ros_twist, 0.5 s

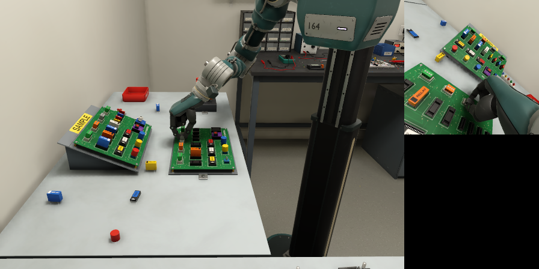R 359 -267 38, 0 0 -100, 76 -65 0, 0, tips 15 40 123, 16 60 124, 7 45 63, -10 42 56, -22 41 51. Base. Camera 876 420 456, -59 -68 -44, -76 65 1

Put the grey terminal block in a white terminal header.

twist: {linear: {x: 0.000, y: 0.000, z: -0.001}, angular: {x: 0.00, y: 0.00, z: 0.00}}
gripper: {position: 0.000}
thumb: {thumb_x: -0.015, thumb_y: -0.087, thumb_z: 0.058}
index: {index_x: -0.020, index_y: 0.090, index_z: 0.059}
middle: {middle_x: 0.000, middle_y: 0.000, middle_z: 0.000}
ring: {ring_x: 0.000, ring_y: 0.000, ring_z: 0.000}
little: {little_x: 0.000, little_y: 0.000, little_z: 0.000}
cmd_vel: {linear: {x: 0.000, y: 0.000}, angular: {z: 0.000}}
